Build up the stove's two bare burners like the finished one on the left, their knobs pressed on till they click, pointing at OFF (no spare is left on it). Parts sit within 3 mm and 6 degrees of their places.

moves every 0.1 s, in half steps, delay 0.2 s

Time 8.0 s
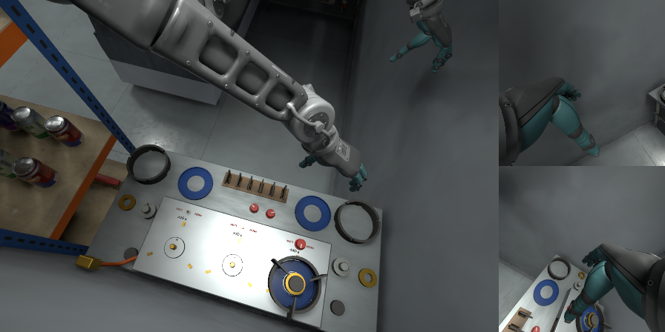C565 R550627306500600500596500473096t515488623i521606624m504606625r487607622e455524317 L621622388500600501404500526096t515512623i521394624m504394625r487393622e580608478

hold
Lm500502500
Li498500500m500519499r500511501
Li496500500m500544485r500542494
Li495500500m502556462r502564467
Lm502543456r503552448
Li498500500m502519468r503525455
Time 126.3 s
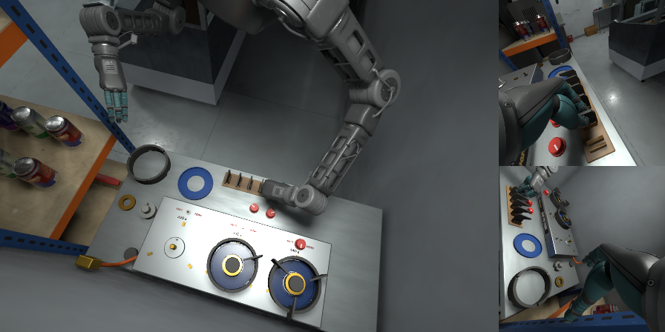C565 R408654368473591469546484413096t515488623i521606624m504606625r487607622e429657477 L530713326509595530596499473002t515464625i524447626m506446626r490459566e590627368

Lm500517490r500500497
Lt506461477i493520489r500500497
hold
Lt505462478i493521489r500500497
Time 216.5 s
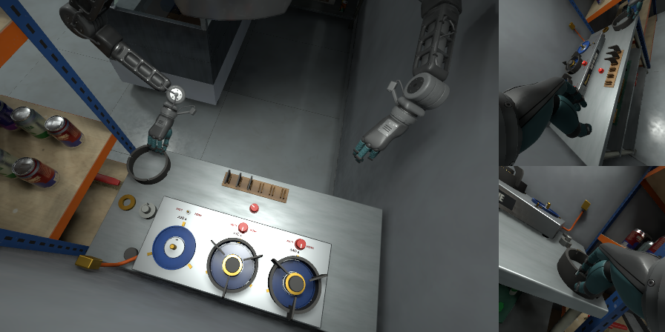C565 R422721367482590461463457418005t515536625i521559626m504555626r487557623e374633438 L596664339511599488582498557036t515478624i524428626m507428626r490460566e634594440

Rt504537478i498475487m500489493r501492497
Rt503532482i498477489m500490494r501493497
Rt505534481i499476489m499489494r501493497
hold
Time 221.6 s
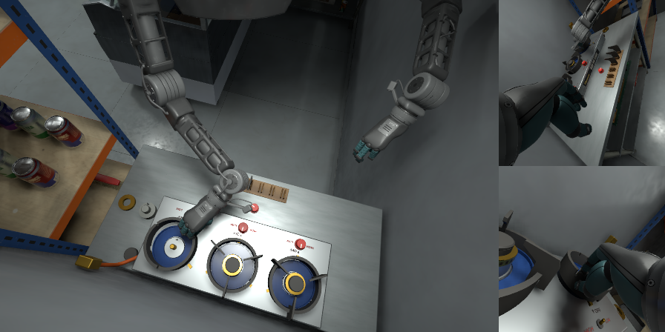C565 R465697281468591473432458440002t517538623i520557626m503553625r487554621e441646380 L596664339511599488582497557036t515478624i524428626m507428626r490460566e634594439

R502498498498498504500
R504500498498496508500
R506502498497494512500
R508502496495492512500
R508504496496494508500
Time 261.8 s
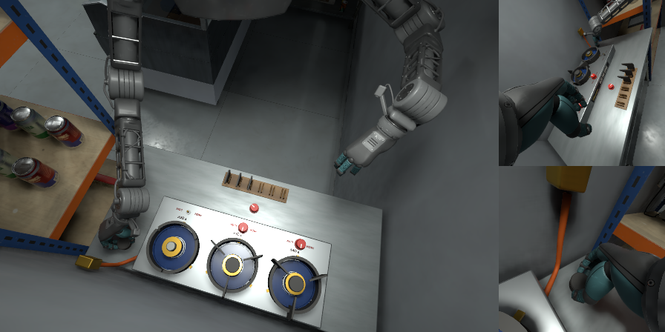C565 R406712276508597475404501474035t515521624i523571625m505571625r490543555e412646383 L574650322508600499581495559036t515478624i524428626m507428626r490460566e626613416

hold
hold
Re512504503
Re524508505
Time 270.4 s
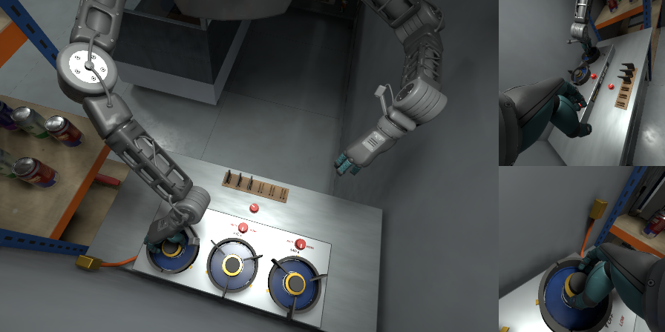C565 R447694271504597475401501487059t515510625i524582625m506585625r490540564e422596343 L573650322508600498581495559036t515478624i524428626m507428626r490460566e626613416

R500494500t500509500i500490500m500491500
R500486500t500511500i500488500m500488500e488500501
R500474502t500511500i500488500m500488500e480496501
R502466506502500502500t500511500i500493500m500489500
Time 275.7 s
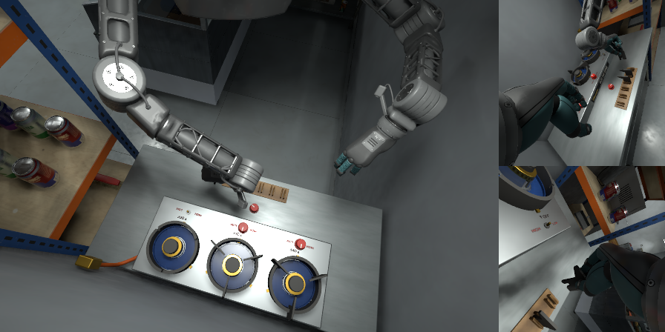C565 R478693328504591540400501508000t515540623i521554625m507553625r490542556e433604345 L573650322508600498581495559036t515478624i524428626m507428626r490460566e626613416

R426474422500454502500e469458490
R426474424498454502500e467456490
R426474424498456502500e462460494
R426474424498456502500t504536480r500501500e462464496
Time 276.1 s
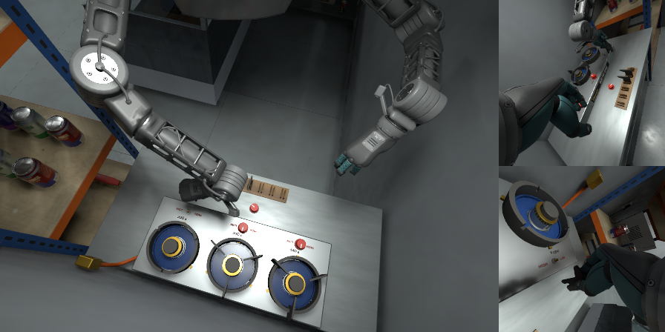C565 R462687311489591540404500474000t515540623i521554625m507553625r490542556e427596342 L574650322508600498581495559036t515478624i524428626m507428626r490460566e626613416

R428476426498456502500
R436482432498458500500
R443490443500464500500
R458502457500474502500
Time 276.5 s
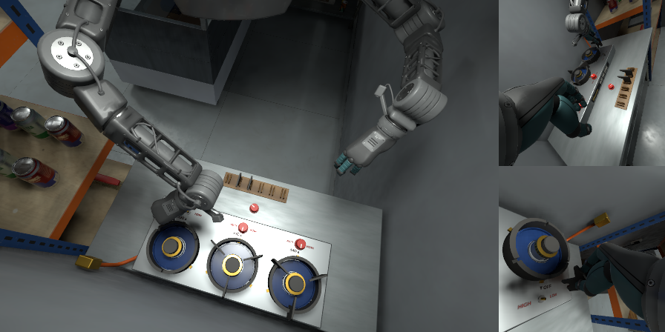C565 R445681294476591533417499444000t515540623i521554625m507553625r490543556e418588341 L574650322508600498581495559036t515478624i524428626m507428626r490460566e626613416

R474512472498484502500
R489516487498492500500
R496514496
R498508500
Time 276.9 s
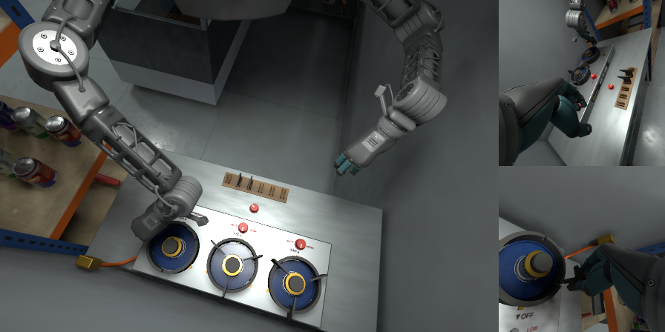C565 R436681284469591527431498428000t515540623i521554625m507553625r490543556e413587342 L573650322508600498581495559036t515478624i524428626m507428626r490460566e626613416

hold
hold
Rt503536480
hold
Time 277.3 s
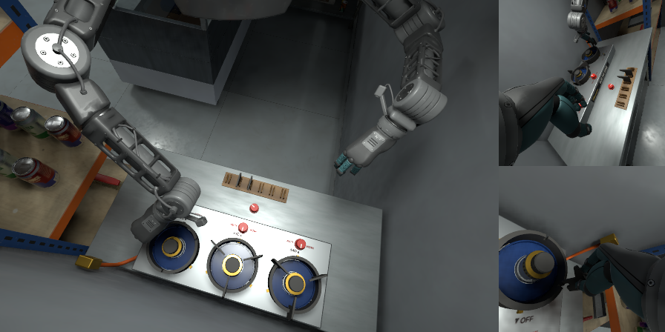C565 R435683284469591526432498427000t515540623i521554625m507553625r490543556e413588342 L573650322508600498581495559036t515478624i524428626m507428626r490460566e626613416

Re492516504
Re477536513
R498500500e473550516
Re477552519
R498498498e483554519
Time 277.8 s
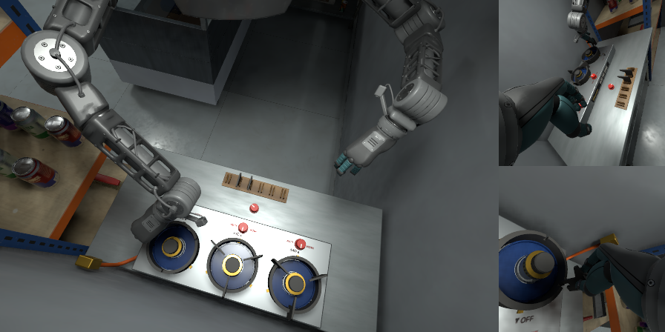C565 R435683284469591526432498427000t515540623i521554625m507553625r490543556e411591344 L574650322508600498581495559036t515478624i524428626m507428626r490460566e626613416

Re485550521
Re489550521
R500500500e493550524
R498500500e497550524
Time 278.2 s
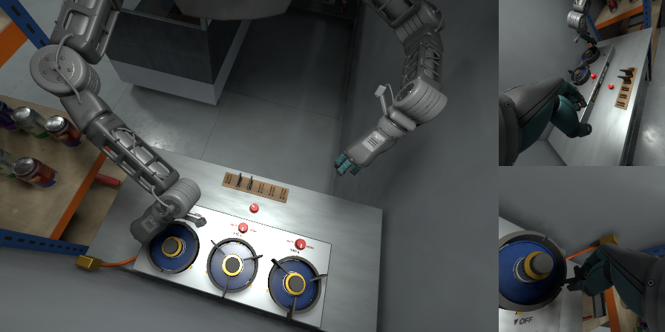C565 R435683283469591527432498427000t515540623i521554625m507553625r490543556e407603348 L574650322508600498581495559036t515478624i524428626m507428626r490460566e626613416

Re501550524
R498500500e504550526
Re508548527
Rt502535480m498481489e514548527
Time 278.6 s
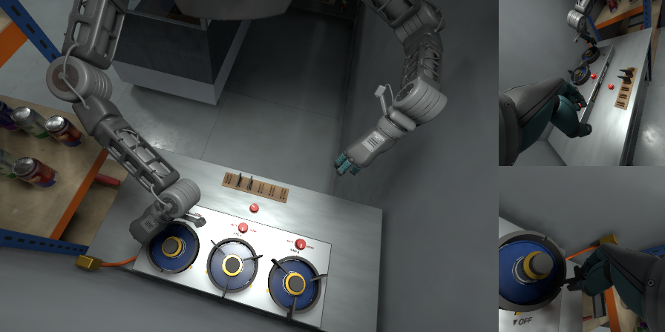C565 R435683283469591527432499427000t515540623i521554625m507553625r490543556e406613353 L573650322508600499581495559036t515478624i524428626m507428626r490460566e626613416

R500500500e518548527
Re520546527
R498500500e525544525
R498500500500502502500e530542528
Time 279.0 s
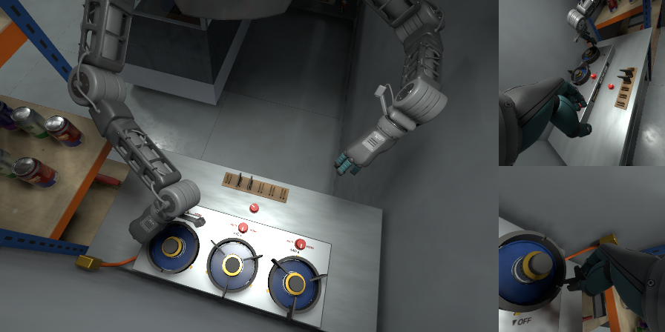C565 R435683283470591527432499427000t514540623i521554625m506553625r490543556e409624359 L574650322508600499581495559036t515478624i524428626m507428626r490460566e626613416

Re535538526
R500500502e534536528
Re536536528
Re542534529
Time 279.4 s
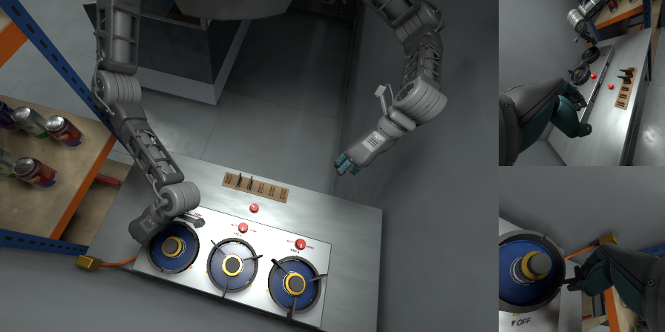C565 R435683283469591527432499427000t514540623i521554625m506553625r490543556e415633364 L574650322508600499581495559036t515478624i524428626m507428626r490460566e626613416

R500500500e547530527
R500502500e549524525
R498502502e535516518
hold
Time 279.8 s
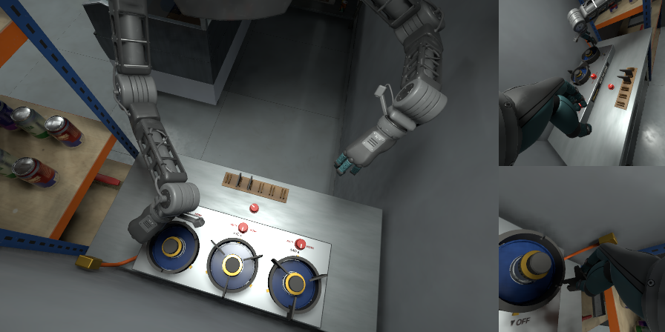C565 R435683283470591527432499427000t514540623i521554625m506553625r490543556e424640370 L574650322508600499581495559036t515478624i524428626m507428626r490460566e626613416

hold
hold
hold
R502500500
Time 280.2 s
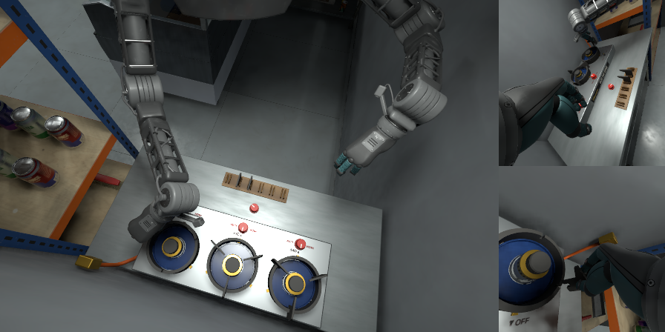C565 R435683284469591526432498427000t514540623i521554625m506553625r490543556e428642373 L574650322508600499581495559036t515478624i524428626m507428626r490460566e626613416

R504502500500496504500
R510504501498490506500t502535481i498480490m499482489
R512506503498488506500
R510506503498488506500t501535481i498481491
R504506500i497485493m499480488
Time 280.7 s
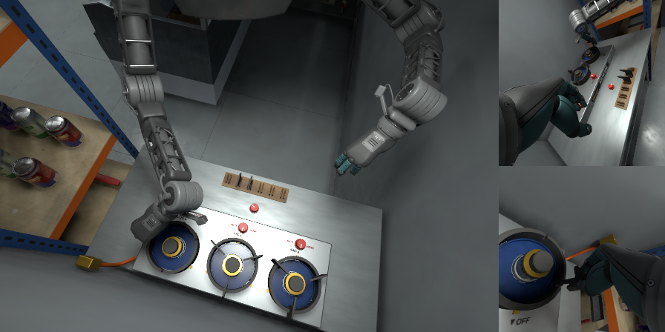C565 R436684284466591524435496424000t514540623i523553625m506553625r490543556e428643373 L574650322508600499581495559036t515478624i524428626m507428626r490460566e626613416

R502508500
R500510500
R500510500t504536480i495491496m499480488
R500512500i494494497
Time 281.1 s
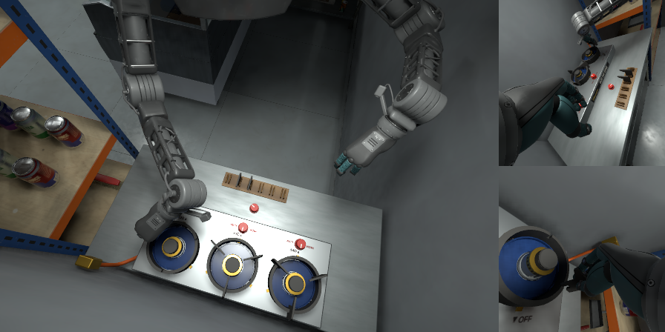C565 R437686284463590522439494421000t512539623i527551624m505554626r490543556e428644375 L573650322508600498581495559036t515478624i524428626m507428626r490460566e626613416

R500512502
R500510502t505535481i495488494m498478486
R500508500i495483492
R500506500
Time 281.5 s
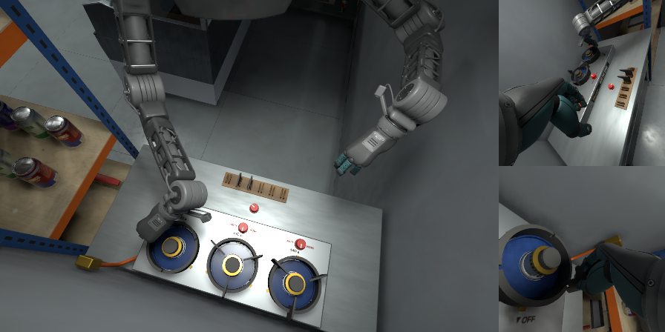C565 R437688284463590522439494421000t513541623i524554625m506554626r490543556e428644375 L574650322508600499581495559036t515478624i524428626m507428626r490460566e626613416

R500506500t505533481i496482491
Ri498479490
R500504500
R500508500t504534481i495486493m498478485
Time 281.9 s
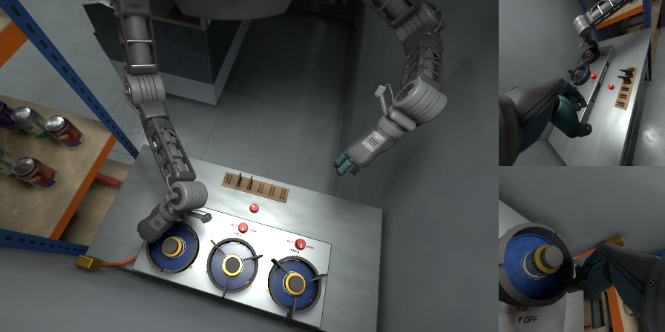C565 R437690284463590522439494421000t514541623i524554625m506554626r490543556e428644375 L573650322508600499581495559036t515478624i524428626m507428626r490460566e626613416

R500512502
R500498502
Rt507535481i497484492
hold
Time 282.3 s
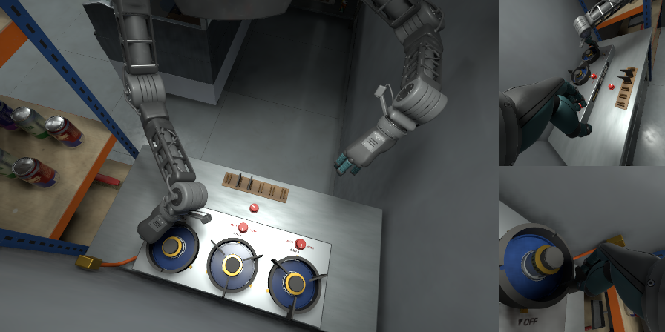C565 R437690283463590521439493421000t512540623i522553625m506554626r490543556e429644375 L573650322508600498581495559036t515478624i524428626m507428626r490460566e626613416

R500500500
Ri496486493
hold
R502500500498502502500
